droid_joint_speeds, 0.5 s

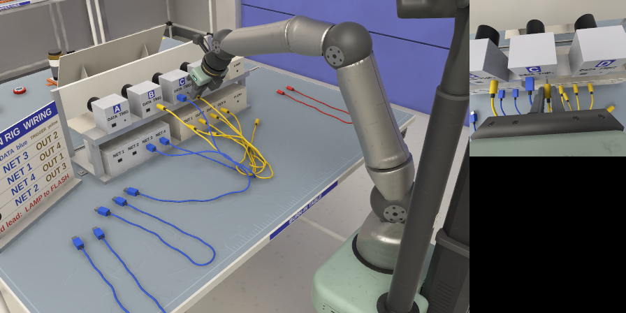R joints -25 18 -25 91 11 36 -4, 673 42 174, 60 1 -80, 1 -100 0, 12. Torso joints 408. Base. Camera -270 861 752, 58 -60 -54, -73 -68 -2

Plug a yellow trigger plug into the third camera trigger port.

[0.07, 0.13, 0.03, -0.18, 0.06, 0.06, -0.03, 1.00, 0.000, 0.000, 0.000, 0.000]
